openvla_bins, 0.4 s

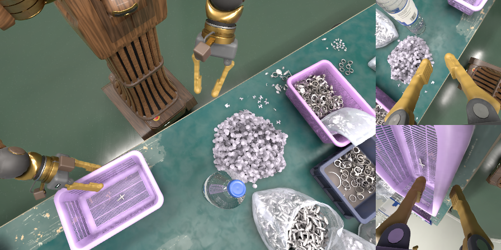R -275 158 615, 62 34 70, -33 -70 63, 48. L 47 -91 507, -13 76 63, -97 -22 7, 26. Camera 698, 0 -31 -95

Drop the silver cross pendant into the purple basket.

100 110 92 128 128 128 122 128 128 128 128 128 128 66
